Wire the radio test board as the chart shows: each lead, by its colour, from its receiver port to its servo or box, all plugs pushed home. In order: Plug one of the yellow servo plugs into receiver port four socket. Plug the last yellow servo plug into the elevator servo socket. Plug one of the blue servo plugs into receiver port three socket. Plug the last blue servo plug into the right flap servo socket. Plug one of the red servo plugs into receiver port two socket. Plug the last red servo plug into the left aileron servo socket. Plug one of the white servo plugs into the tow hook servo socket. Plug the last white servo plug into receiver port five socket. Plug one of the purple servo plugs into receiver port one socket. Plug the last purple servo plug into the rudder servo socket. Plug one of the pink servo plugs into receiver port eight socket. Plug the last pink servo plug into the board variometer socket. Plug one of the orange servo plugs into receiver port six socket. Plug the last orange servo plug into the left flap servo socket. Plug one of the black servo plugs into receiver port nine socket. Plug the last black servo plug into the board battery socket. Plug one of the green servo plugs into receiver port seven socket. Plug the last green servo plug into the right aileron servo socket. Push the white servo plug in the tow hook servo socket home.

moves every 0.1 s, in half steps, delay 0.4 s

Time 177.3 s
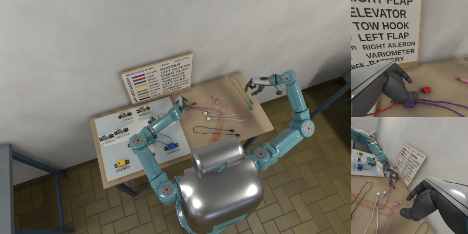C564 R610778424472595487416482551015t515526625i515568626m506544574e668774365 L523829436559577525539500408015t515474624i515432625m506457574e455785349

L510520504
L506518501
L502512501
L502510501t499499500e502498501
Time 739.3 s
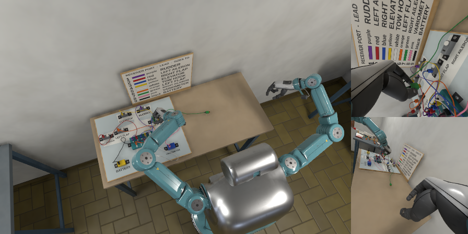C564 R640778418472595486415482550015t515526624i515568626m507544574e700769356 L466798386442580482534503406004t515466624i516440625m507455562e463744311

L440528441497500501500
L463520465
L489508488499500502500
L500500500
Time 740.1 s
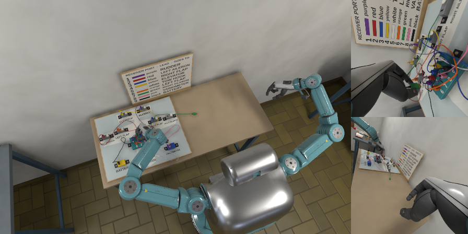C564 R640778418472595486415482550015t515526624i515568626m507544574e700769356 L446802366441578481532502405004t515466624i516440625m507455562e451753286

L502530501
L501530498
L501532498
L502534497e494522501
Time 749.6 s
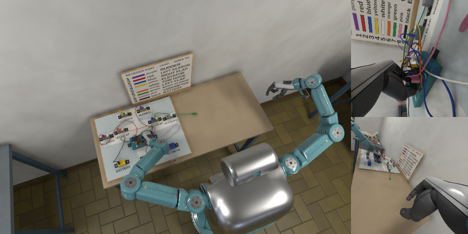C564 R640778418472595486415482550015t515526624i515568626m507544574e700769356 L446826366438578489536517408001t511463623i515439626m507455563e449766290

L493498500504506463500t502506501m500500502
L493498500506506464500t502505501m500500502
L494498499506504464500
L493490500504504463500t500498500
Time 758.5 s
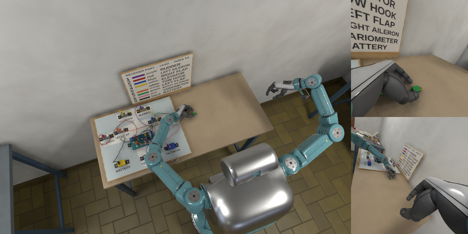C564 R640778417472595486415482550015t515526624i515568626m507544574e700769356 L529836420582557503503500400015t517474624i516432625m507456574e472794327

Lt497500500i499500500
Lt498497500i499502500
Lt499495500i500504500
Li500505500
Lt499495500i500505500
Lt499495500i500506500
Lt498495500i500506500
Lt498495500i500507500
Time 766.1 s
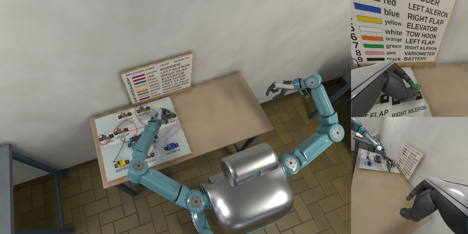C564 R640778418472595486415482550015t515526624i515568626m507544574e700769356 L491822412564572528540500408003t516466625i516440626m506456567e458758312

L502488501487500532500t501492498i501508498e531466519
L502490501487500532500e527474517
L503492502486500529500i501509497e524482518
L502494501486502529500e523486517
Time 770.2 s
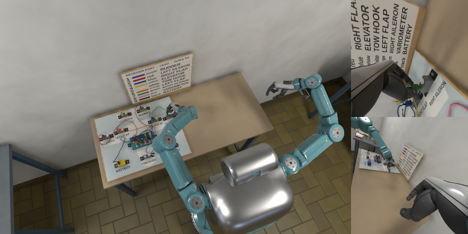C564 R640778417472595486415482550015t515526624i515568626m507544574e700769356 L489822411443581483533503406003t515466624i516440626m507455564e488754339

L497506498500492496500t503482494i503518494
L497508498503484495500i503519493
L499510497510482499500t503481493
L502512497517484506500e501516503
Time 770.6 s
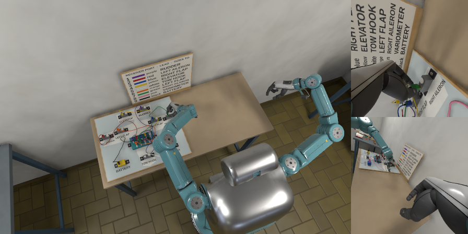C564 R640778418472595486415482550015t515526624i515568626m507544574e700769356 L489822411444581481532500405003t516466624i516440626m507455563e488754340

L502512497515496507500e491518499
L502512497508508503500e483514494
L499514497497516498500
L498514496485518493500
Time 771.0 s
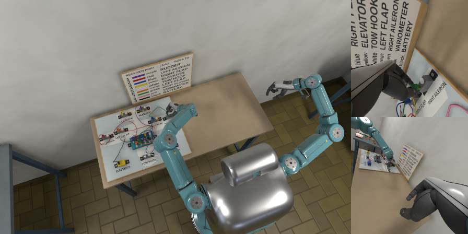C564 R640778417472595486415482550015t515526624i515568626m507544574e700769356 L489822411447582480542505409002t515465624i515440626m507455563e489756340

L497514498484510495500
L497514498492496497500
L498514496504484500500
L498514496514480504500
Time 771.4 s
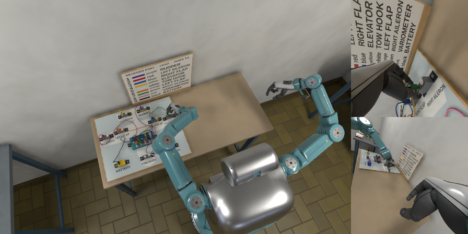C564 R640778417472595486415482550015t515526624i515568626m507544574e700769356 L490822411445582486536508407002t514464624i515440626m507455563e485757339

L499514497508490503500t505483494
L499512497497502498500
L497510498490512496500
L497506498490518496500
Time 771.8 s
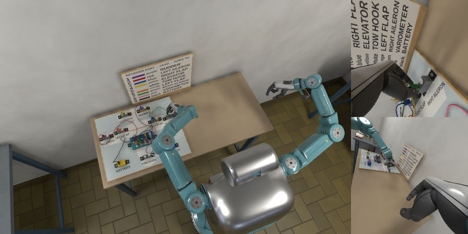C564 R640778417472595486415482550015t515526624i515568626m507544574e700769356 L489822411446582483540507409002t515464624i515440626m507455563e487758340

L497504498492516497500
L497504498497512498500
L498506499498506499500
hold
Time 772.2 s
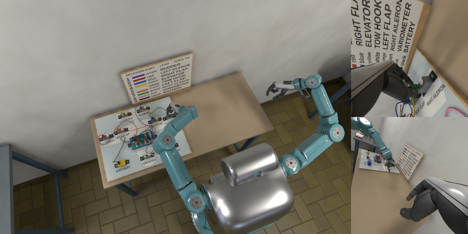C564 R640778417472595486415482550015t515526624i515568626m507544574e700769356 L489822411445582483539507408002t515465624i515440626m507455563e486758340

hold
L497508498495488492500t503482493i504520492
L494510499496478488500i504521492
L497510498506476494500t502481493e514502508
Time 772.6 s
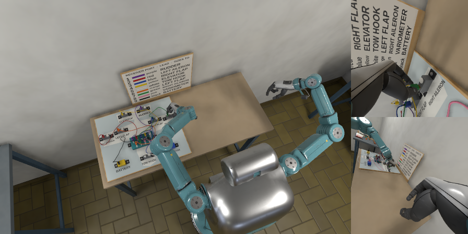C564 R640778417472595486415482550015t515526624i515568626m507544574e700769356 L489822411445582486531504405002t517465624i515440626m507455563e484757338

L500514496517482506500
L503514495518496509500
L503516495510512504500
L498516496493520496500
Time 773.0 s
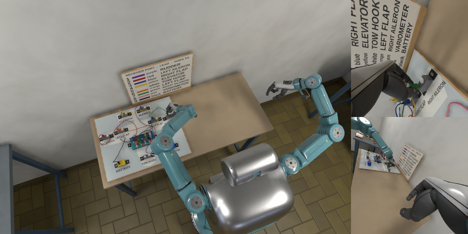C564 R640778417472595486415482550015t515526624i515568626m507544574e700769356 L489822411450584480540502408002t517465624i517440626m507455563e486757339

L495516497479522492500t505482494
L497516498481510493500
L498516496489496495500
L498516496500488500500
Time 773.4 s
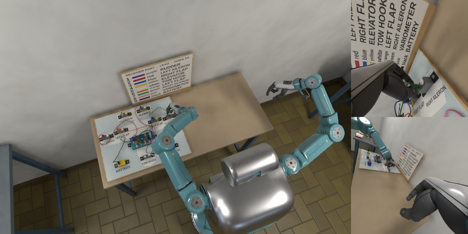C564 R640778417472595486415482550015t515526624i515568626m507544574e700769356 L489822411447584489539512409002t515464624i517440626m507455563e484757338

L498516496508486503500
L499516494511486505500
L500516496511486505500
L499516497502494501500t505481493
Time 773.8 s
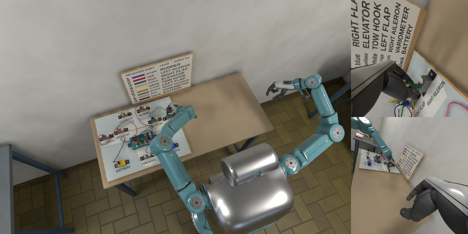C564 R640778417472595486415482550015t515526624i515568626m507544574e700769356 L489822411449584483536503407002t516465624i517440626m507455563e484757338

L498514499492506495500
L497512498489516495500
L497508498490520496500
L497506498492518497500e487490490
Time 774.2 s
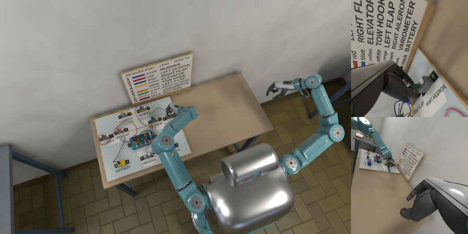C564 R640778417472595486415482550015t515526624i515568626m507544574e700769356 L489823411448584485544512411002t515465624i517440626m507455563e486758339

L497506498495514497500
L498506499497508498500
hold
hold
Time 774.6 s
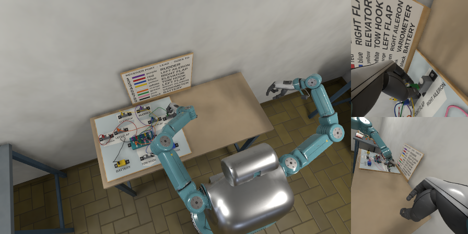C564 R640778417472595486415482550015t515526624i515568626m507544574e700769356 L489822411448584486534505406002t517465624i517440626m507455563e483756337

L497502498503500488500t502486495i501516494
L494500499506500475500t501495499i500505499
L492500497507498469500t500501500i500499500
L494500499509498470500t500501500
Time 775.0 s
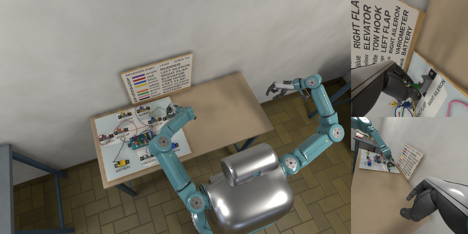C564 R640778417472595486415482550015t515526624i515568626m507544574e700769356 L489822411448584487530503405002t518465624i517440626m507455563e482756337

L496500500509498470500t500502500i501498500
L494498499509500470500t500502500i500498500
L492492497509500470500t500505500i500495500m500500502
L492488497509498470500t499505500i499496500m500501506
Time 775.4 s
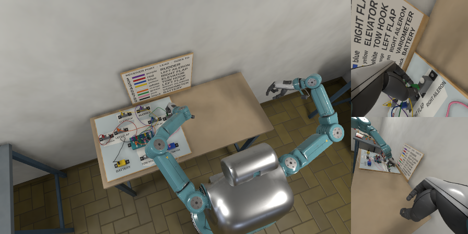C564 R640778417472595486415482550015t515526624i515568626m507544574e700769356 L488822411463592490531502405005t518466625i516438626m507455563e475757331

L494484499509498470500t498504500i499497499m500502507e472502469
L494486499507500474500m500501507e477498472
L496490500503500483500m500500502e486502482
Li499500500m500500502
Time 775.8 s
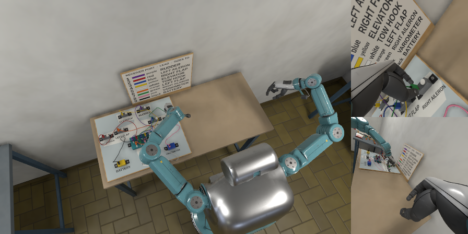C564 R640778418472595486415482550015t515526624i515568626m507544574e700769356 L488821410484599496532501405010t518470625i517435626m507455564e468759325

Lt499500500m500500502
hold
Lm500500502
Lm500499502
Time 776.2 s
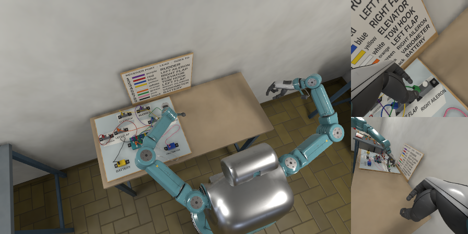C564 R640778417472595486415482550015t515526624i515568626m507544574e700769356 L487819410500600500533500405013t516473625i516433625m507457571e465759321

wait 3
L502502501
hold
L500502500
hold
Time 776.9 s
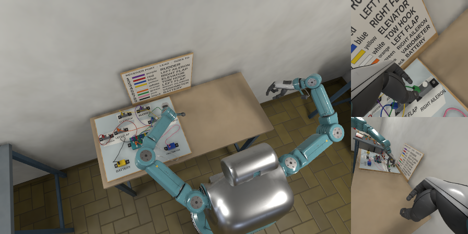C564 R640778418472595486415482550015t515526624i515568626m507544574e700769356 L487819410500600500533500405013t515473625i515433625m507456574e465759321

hold
L498500499t500494500i500505500
L496500495
Li500505500
Lt500495500i501505500
Lt500499500i500502500
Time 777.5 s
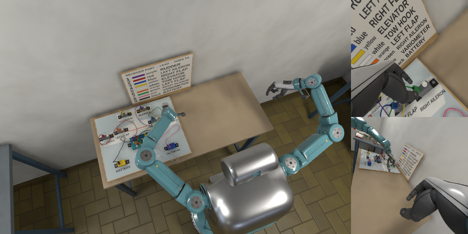C564 R640778418472595486415482550015t515526624i515568626m507544574e700769356 L487819410500600500533500405012t515472625i515434625m507456574e465759321

Lt501489496i502511496m500500499
L500502500t500498500i500502500m499500500
L500504500t500492498i501508498m499500499
L502506501t502483494i503516494m500500497
